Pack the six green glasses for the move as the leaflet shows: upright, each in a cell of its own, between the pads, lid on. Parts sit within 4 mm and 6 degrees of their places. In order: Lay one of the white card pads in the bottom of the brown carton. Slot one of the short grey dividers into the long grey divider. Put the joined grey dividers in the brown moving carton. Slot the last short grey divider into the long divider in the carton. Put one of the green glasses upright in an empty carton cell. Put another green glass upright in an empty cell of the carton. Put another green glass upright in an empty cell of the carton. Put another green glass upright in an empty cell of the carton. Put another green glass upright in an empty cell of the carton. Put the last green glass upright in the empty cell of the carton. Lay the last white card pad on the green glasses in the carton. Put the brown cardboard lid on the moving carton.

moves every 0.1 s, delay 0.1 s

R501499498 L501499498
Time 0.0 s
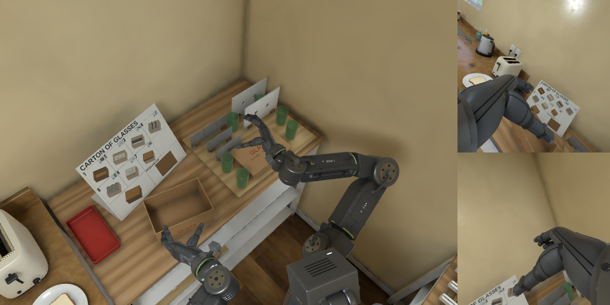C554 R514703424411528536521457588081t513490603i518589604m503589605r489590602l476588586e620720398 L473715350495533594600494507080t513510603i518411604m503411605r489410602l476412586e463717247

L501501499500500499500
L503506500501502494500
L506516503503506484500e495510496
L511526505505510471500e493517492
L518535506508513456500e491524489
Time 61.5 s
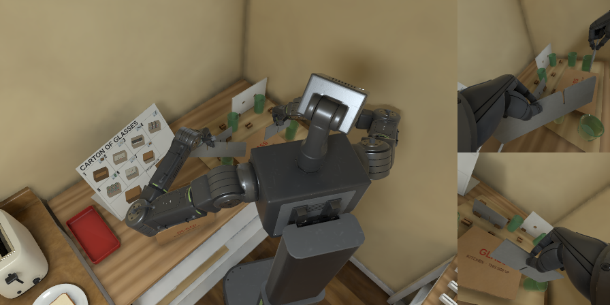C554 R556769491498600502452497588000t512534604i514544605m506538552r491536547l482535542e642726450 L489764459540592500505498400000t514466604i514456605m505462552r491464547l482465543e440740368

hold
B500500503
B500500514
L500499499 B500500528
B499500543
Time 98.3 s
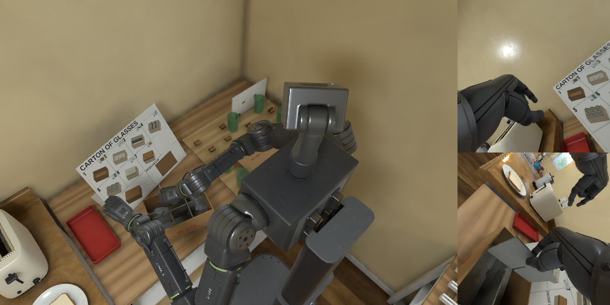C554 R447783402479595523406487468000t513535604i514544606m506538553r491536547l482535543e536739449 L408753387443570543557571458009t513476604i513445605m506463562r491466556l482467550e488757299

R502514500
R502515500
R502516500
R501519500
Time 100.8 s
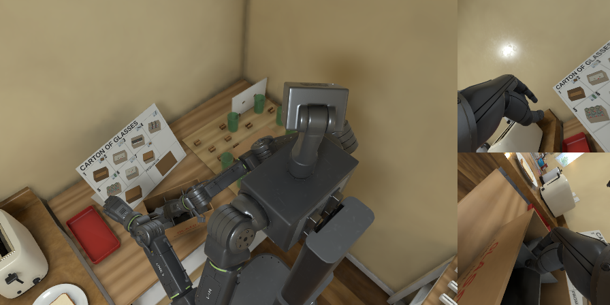C554 R447808402479595522406487468000t513530605i514546606m506538553r491536547l482535543e540750439 L408753387443570543557571458009t513476604i513445605m506463562r491466556l482467550e488757299

R502499500t499496501i499505500m500500503r500499504l501498505
Ri500500501m500500502
Rt500501500r500501503l500500502
Rm499500502r500501503l500500502
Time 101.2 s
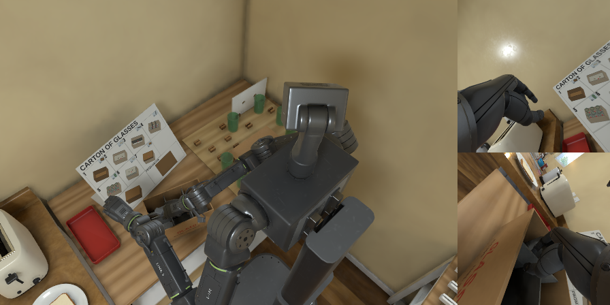C554 R447808402479595522406487468010t512524605i512556605m506537558r491534551l482533548e540750439 L408753387443570543557571458009t513476604i513445605m506463562r491466556l482467550e488757299

Rr500500502
Rm500500502r500500502
Rm500500502
Rr500500501
Rm500500502r500499501
hold
R502499500
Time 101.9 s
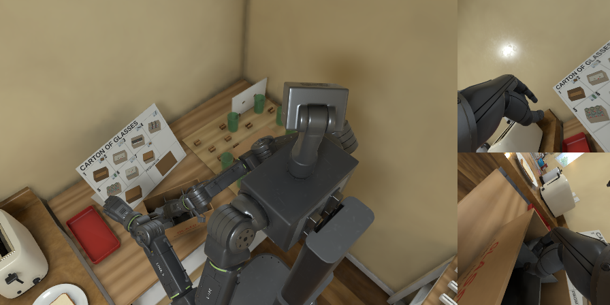C554 R447808402479595522406487468008t513525604i513555605m505537562r491534555l482533550e540750439 L408753387443570543557571458009t513476604i513445605m506463562r491466556l482467550e488757299

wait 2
R502496500
R502492500
R501486500
R502480501
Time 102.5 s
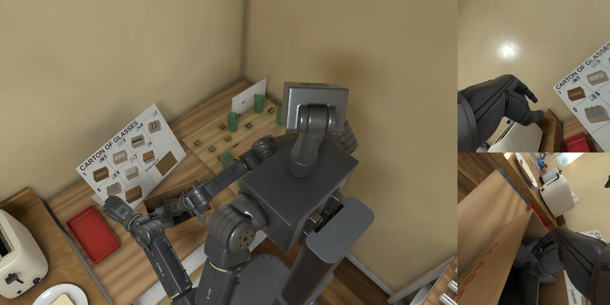C554 R448806402479595522406486468008t513525604i513555605m505537562r491534556l482533550e540750440 L408753387443570543557571458009t513476604i513445605m506463562r491466556l482467550e488757299

R504473503
R507468507501499500500
R513469515503499500500
R520475524504498500500e513488531
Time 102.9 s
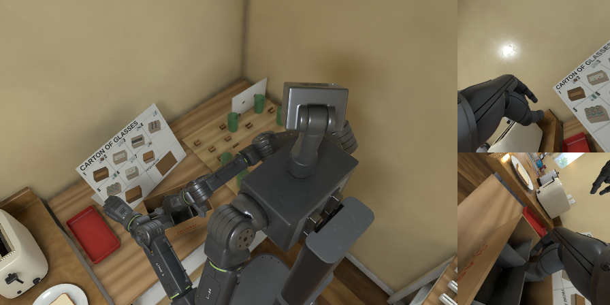C554 R449798404479595523406487468008t513525604i513555605m505537562r491534556l482533550e541748444 L408753387443570543557571458009t513476604i513445605m506463562r491466556l482467550e488757299

R529483534506498501500e522489536
R536490542507498501500e530490540
R541496548508498500500
R543499551508497500500
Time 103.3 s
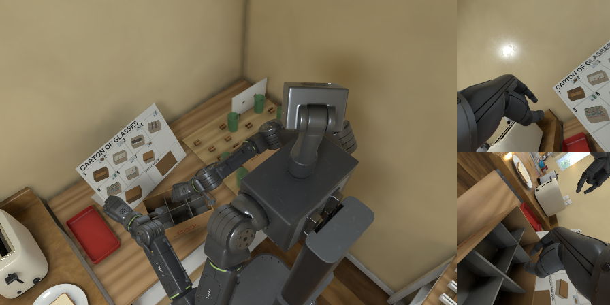C554 R458792415477593529407488465008t513525604i513555605m505537562r491534556l482533550e547744455 L408753387443570543557571458009t513476604i513445605m506463562r491466556l482467550e488757299

R544501552509497500500
R545502553509497500500
R545502553509497500500e549482531
R545501553509497500500e550479528
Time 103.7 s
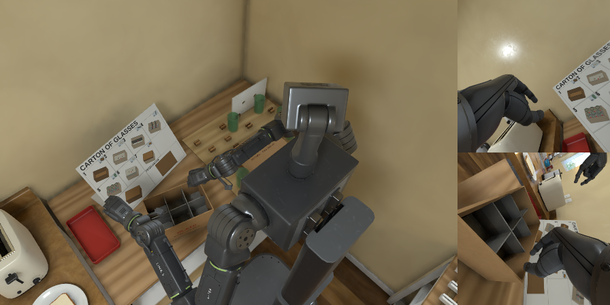C554 R471792430476590536408491461008t513525604i513555605m505537562r491534556l482533550e563741467 L408753388443570543557571458009t513476604i513445605m506463562r491466556l482467550e487757299

R545501554509497500500e550478524
R545502553509498500500e551478520
R544502553508498500500
R543501551508498500500
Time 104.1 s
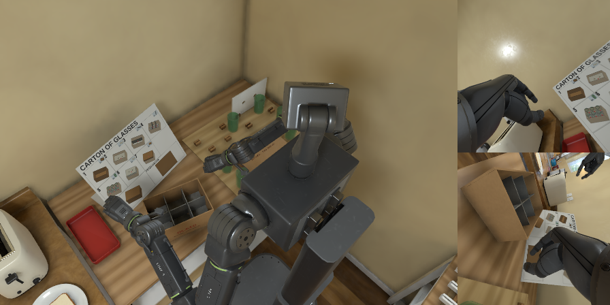C554 R488792451474585545410495457008t513525604i513555605m505537562r491534556l482533550e580734475 L408753388443570543557571458009t513476604i513445605m506463562r491466556l482467550e488757299

R538501545507498500500
R533501538507498500500
R524501528505498500500
R517500519504499500500
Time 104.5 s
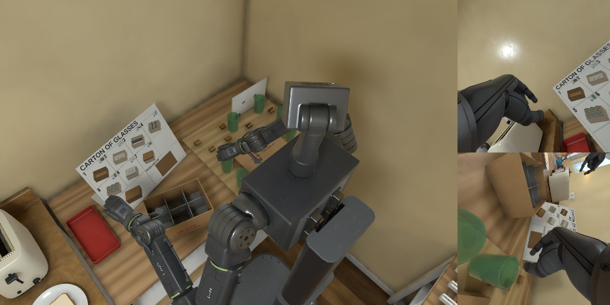C554 R500793466472581551411499454008t513525604i513555605m505537562r491534556l482533550e595727478 L408753388443570543557571458009t513476604i513445605m506463562r491466556l482467550e488757299

R510500510
hold
hold
R501499500
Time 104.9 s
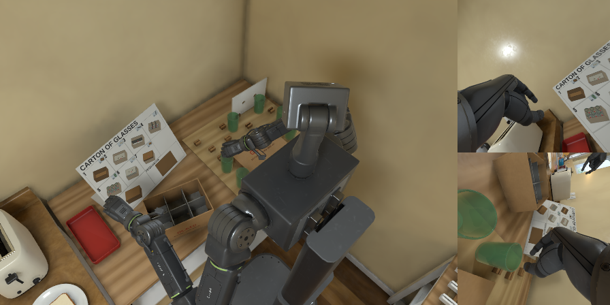C554 R503793469472580553411500454008t513525604i513555605m505537562r491534556l482533550e600725478 L408753388443570543557571458009t513476604i513445605m506463562r491466556l482467550e488757299

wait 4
R500500499
hold
R500500499
hold
hold
Rt500494500i500505500
Rt500488500i500511500
Rt500483500i500516500
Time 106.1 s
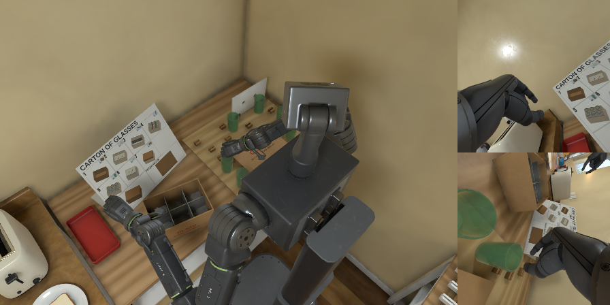C554 R503793470472580553411500454012t513523604i513557605m505537562r491534556l482533550e600725478 L408753388443570543557571458009t513476604i513445605m506463562r491466556l482467550e488757299

Rt500482500i500518500
Rt500482500i500517500
Ri500512500
hold
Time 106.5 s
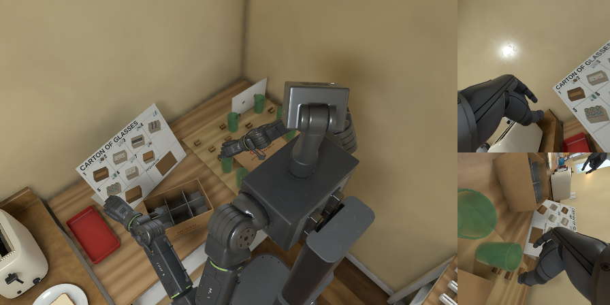C554 R503793470472580553411500454043t512501605i513578606m505537562r491534556l482533550e600725478 L408753388443570543557571458009t513476604i513445605m506463562r491466556l482467550e488757299

hold
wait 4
R500502499
R500506499
R500512499
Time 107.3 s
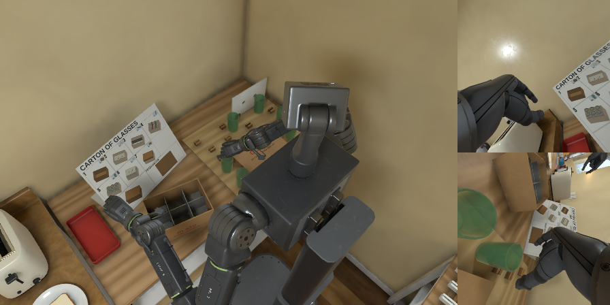C554 R503793469472580553411500454050t513497605i513582606m505537562r491534556l482533550e600726478 L408753388443570543557571458009t513476604i513445605m506463562r491466556l482467550e488757299

R501519499
R501522498
R501522498
R501518499
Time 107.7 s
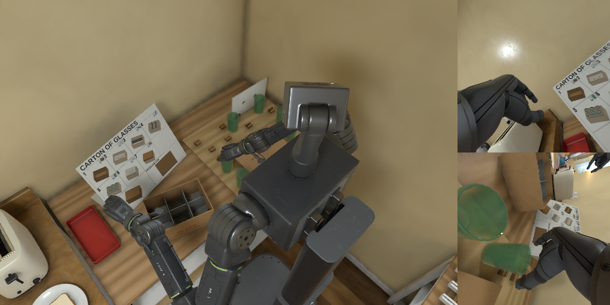C554 R503799469472580553411500454050t513497605i513582606m505537562r491534556l482533550e599729477 L408753388443570543557571458009t513476604i513445605m506463562r491466556l482467550e488757299

R500513499
hold
hold
R501501500
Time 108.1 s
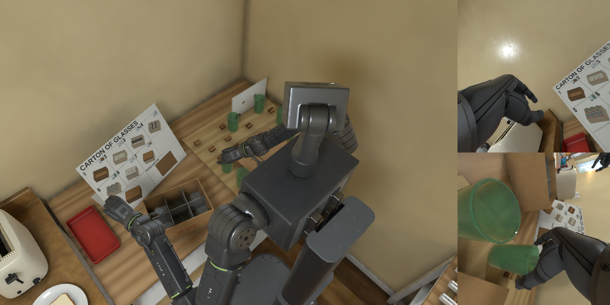C554 R503804469472580553411500454050t513497605i513582606m505537562r491534556l482533550e598732475 L408753388443570543557571458009t513476604i513445605m506463562r491466556l482467550e488757299

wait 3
R501499499t500503500i500498500
Rt500505500i500496500
Ri500496500
Rt500504500i500496500
Rt500504500i500496500
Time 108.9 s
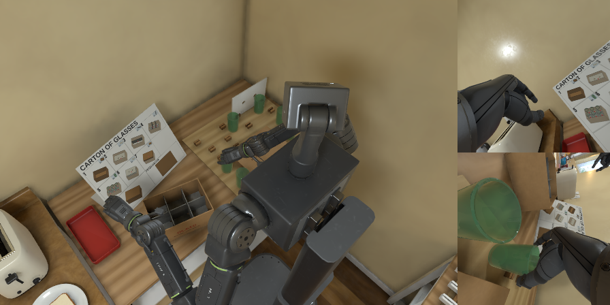C554 R503804469472580553411500454043t513502605i513577606m505537562r491534556l482533550e598732475 L408753388443570543557571458009t513476604i513445605m506463562r491466556l482467550e488757299

Rt500504500i500496500
Rt500504500i500496500
Rt500504500i500496500
Rt500498500i500496500
Ri500496500
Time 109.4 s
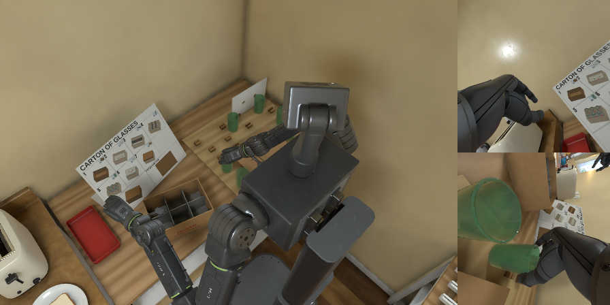C554 R503804469472580553411500454037t512505605i513573606m505537562r491534556l482533550e598732475 L408753388443570543557571458009t513476604i513445605m506463562r491466556l482467550e488757299

Rt500503500i500498500
Rt500510500i500493500m500500498r500500498l501500498
Rt501516499i501488499m500500497
Ri501487499r500500497
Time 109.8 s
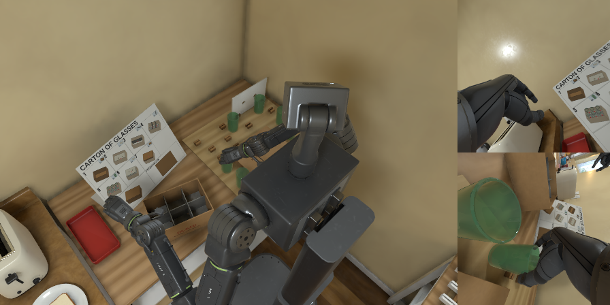C554 R503804469472580553411500454036t513505605i513570606m505537562r491534555l482533550e598732475 L408753388443570543557571458009t513476604i513445605m506463562r491466556l482467550e488757299

Rt501515499i501486498m500500497l501500498
Rm500500497r500500498
Rr500500498l501500498
Rm500500497r500500498l500500498
hold
Rm500500498r500500498l500500498
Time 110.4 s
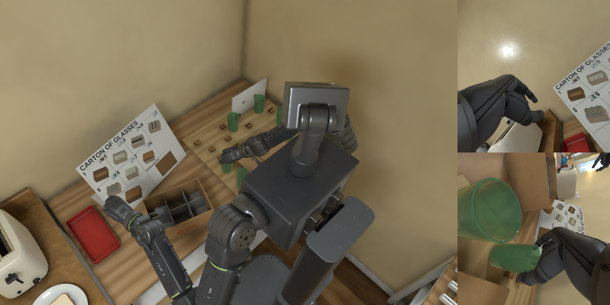C554 R503804469472580553411500454034t513506605i513570605m505537556r492533551l482533545e598732475 L408753388443570543557571458009t513476604i513445605m506463562r491466556l482467550e488757299

Rm500500498r500501498
R501497499
R501494499e499495503
R501488500t500514499i501486499m500501499r500501498l500501499e500491505
R501479500e501487507
R499469498e502482509
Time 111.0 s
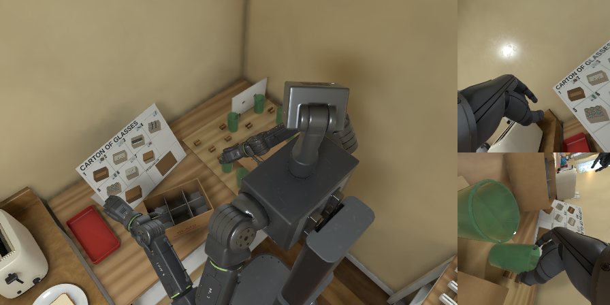C554 R503803469472580553411500454035t513506605i513570605m505537553r492534549l482533544e598731476 L408753388443570543557571458009t513476604i513445605m506463562r491466556l482467550e488757299

R497459496500499501500e501477511
R492453492500497500500
R486450486500494500500
R478451479500492500500
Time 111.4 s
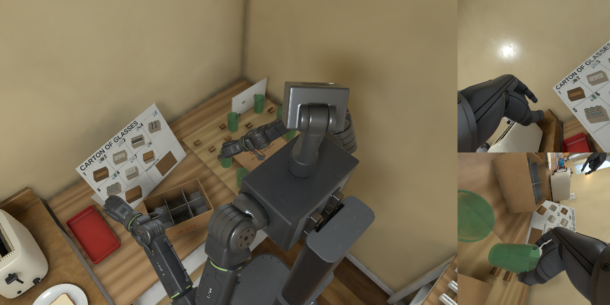C554 R502791468471580553412500453035t513506605i513570605m505538553r492535547l482534543e599724479 L408753388443570543557571458009t513476604i513445605m506463562r491466556l482467550e488757299

R471455473500489500500
R464460468500487500500
R460464464500486500500
R457470462500485500500
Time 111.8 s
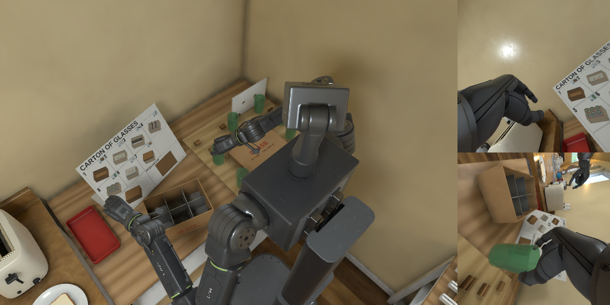C554 R493775461466580549418500443035t513506605i513570605m505538553r492535547l482534543e590717483 L408753388443570542557571458009t513476604i513445605m506463562r491466556l482467550e488757299

R456476460500485500500e445484499
R454483458500485501500e442484495
R453489457500485501500e441487490
R451494456500485501500e440491484
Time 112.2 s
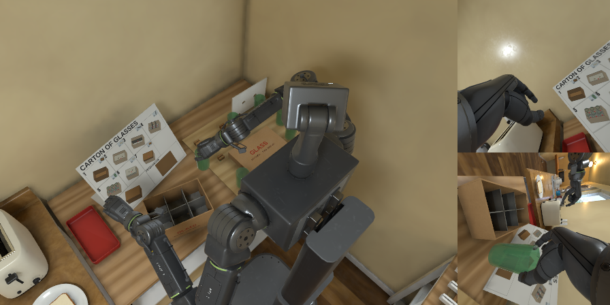C554 R477767448458580543429500430035t513506605i513570605m505538553r492535547l482534543e572712484 L408753388443570542557571458009t513476604i513445605m506463562r491466556l482467550e488757299

R451499456500485500500
R451502456500485500500
R451505456499485501500
R452507457499485501500
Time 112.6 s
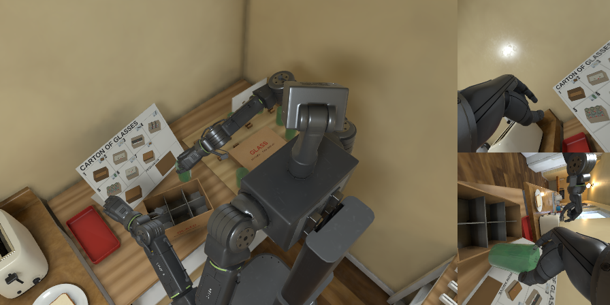C554 R459766433451580535442501419035t513506605i513570605m505538553r492535547l482534543e551708478 L408753388443571542557571458009t513476604i513445605m506463562r491466556l482467550e488757299

R453511458499485501500
R457512462500486501500
R462511467500488501500e457488458
R470508474500490501500e469498465
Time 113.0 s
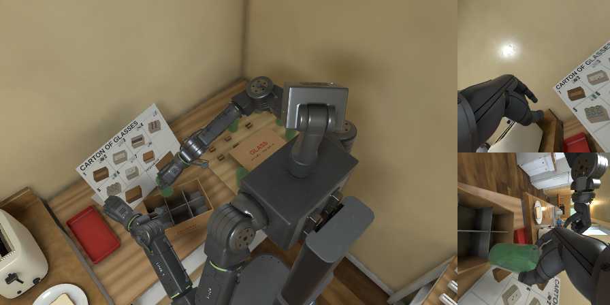C554 R442770419446580526457500410035t513506605i513570605m505538553r492535547l482534543e532704465 L408753387443571542557571458009t513476604i513445605m506463562r491466556l482467550e488757299

R479505481500493501500
R488503488
R495501495500498501500
hold
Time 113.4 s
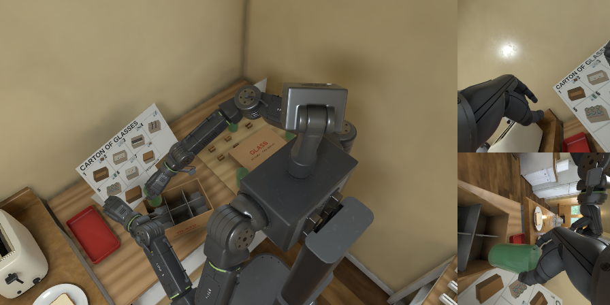C554 R433773411444580520466500406035t513506605i513570605m505538553r492535547l482534543e524704456 L408753387443571543557571458009t513476604i513445605m506463562r491466556l482467550e488757299

hold
hold
R502499499
R502500499
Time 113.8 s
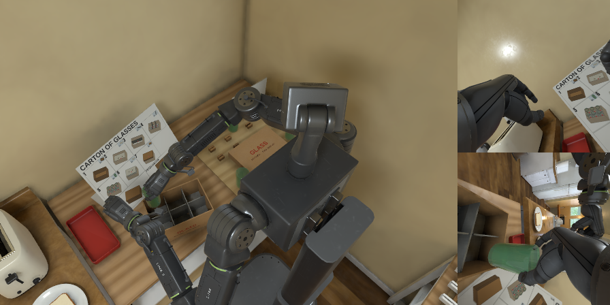C554 R432773411443580520467500406035t513506605i513570605m505538553r492535547l482534543e523705455 L408753388443570543557571458009t513476604i513445605m506463562r491466556l482467550e488757299

R502502499
R503506500e501512499
R503514500t498514499r500501499l500501500e504521499
R503522500e506531497
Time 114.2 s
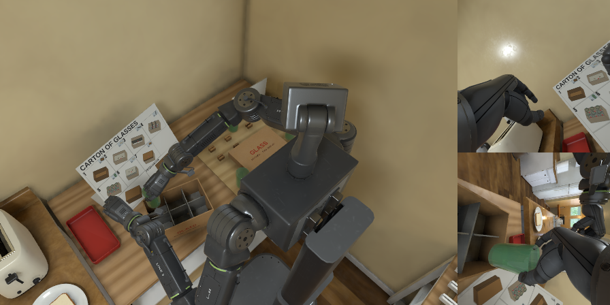C554 R432774411443580520467500406035t513506605i513570605m505538553r492535547l482534543e523706455 L408753387443570543557571458009t513476604i513445605m506463562r491466556l482467550e488757299

R503530500500500501500e506541493
R502535500e509546489
R502540500t501514499e510549484
R502541500e511549480
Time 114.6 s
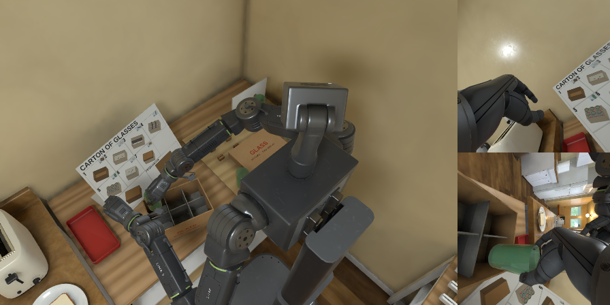C554 R432783411443580520467500406035t511507605i513570605m505538553r492536547l482535543e526718453 L408753387443571543557571458009t513476604i513445605m506463562r491466556l482467550e488757299

R503540500e510544477
R503537499e508538475
R503530499e506528478
R502522499e504520481
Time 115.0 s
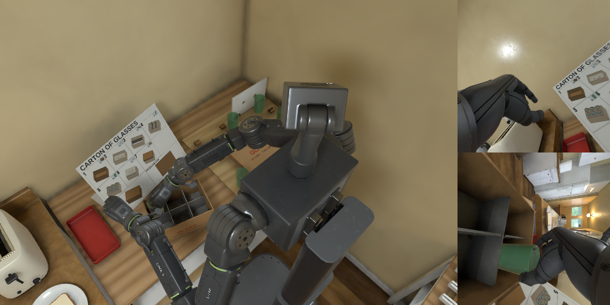C554 R433797411443580520467500406035t512507605i513570605m505538553r492536547l482535543e529733446 L408753387443571543557571458009t513476604i513445605m506463562r491466556l482467550e488757299

R502514500
R502507500
R502503500
hold
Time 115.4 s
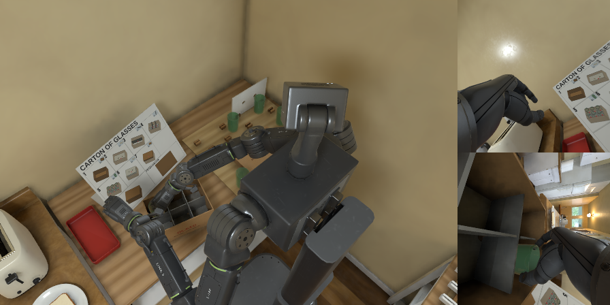C554 R433804411443580520467500406035t512507605i513570605m505538553r492536547l482535543e530739441 L408753387443571543557571458009t513476604i513445605m506463562r491466556l482467550e488757299

hold
Rt502514499
hold
hold
Rt501507500i501493500
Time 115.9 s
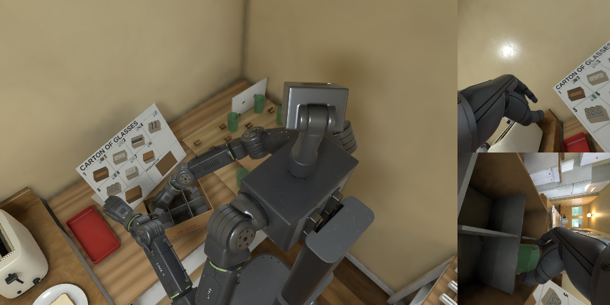C554 R433804411443579520467500406035t512506605i513570605m505538553r492536547l482535543e530739441 L408753387443570543557571458009t513476604i513445605m506463562r491466556l482467550e488757299

Rt499500500i500501500
Rt499499500
Rt500499500i500502500
Rt500498500i500502500
Rt500497500i500503500
Rt500495500i500505500m500499503r500500502l500500501
Rt501497500m500500505r500499503l501498505
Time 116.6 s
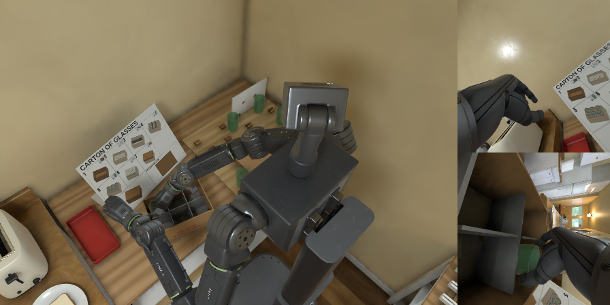C554 R433804411443579520467500406040t512503605i513573605m505538553r492536547l482535543e530739441 L408753387443570543557571458009t513476604i513445605m506463562r491466556l482467550e488757299

Rt501499500m500500505r500498506l500499504
Rm500500505r500499504l500499502
Rm500499504l500500501
Rm500499504r500500502l500500501
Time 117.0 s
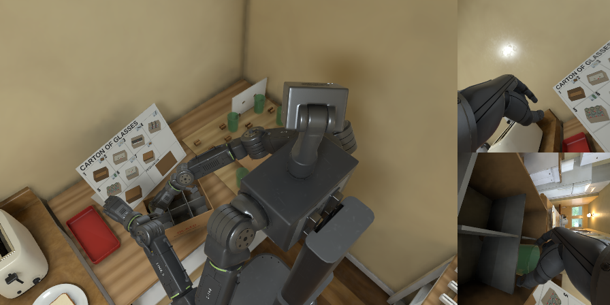C554 R433804411443579520467500406044t513501605i513577606m505537558r492534552l482533547e530739441 L408753387443570543557571458009t513476604i513445605m506463562r491466556l482467550e488757299

hold
Rl500500501
Rr500500502l501499502
hold
Rl500500501
Rl500500501
hold
R503498500
hold
